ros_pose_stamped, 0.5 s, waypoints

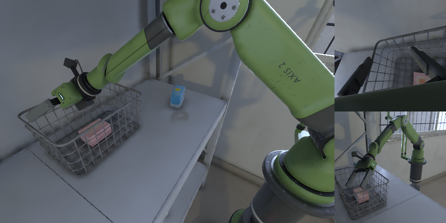R 649 222 150, 71 45 -55, 33 -89 -31, 104. Camera 174 369 427, 41 -70 -59, -85 -53 3
pose: {position: {x: 0.6490, y: 0.2217, z: 0.1496}, orientation: {x: -0.875, y: -0.082, z: -0.424, w: 0.217}}
gripper: {position: 0.1040}

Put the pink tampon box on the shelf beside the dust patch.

pose: {position: {x: 0.6612, y: 0.1963, z: 0.1287}, orientation: {x: -0.917, y: -0.072, z: -0.352, w: 0.174}}
